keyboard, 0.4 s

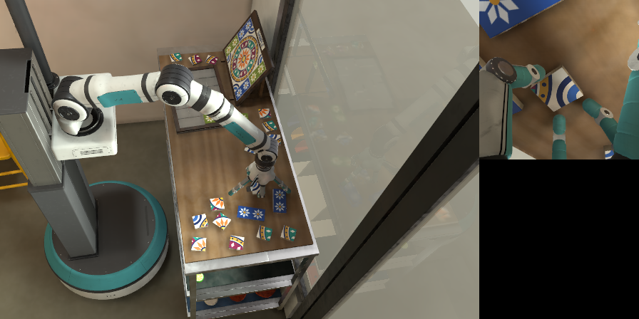R 204 1504 867, 0 100 0, -9 0 100, 64, tips 0 -40 146, 113 -36 129, 24 32 146, -23 32 146, -113 -36 129. Base. Camera 1539, 7 83 55, 100 -9 0

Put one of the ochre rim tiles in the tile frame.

> f8 x12 thumb 0 7 0 middle -4 -5 0 ring 4 -5 0
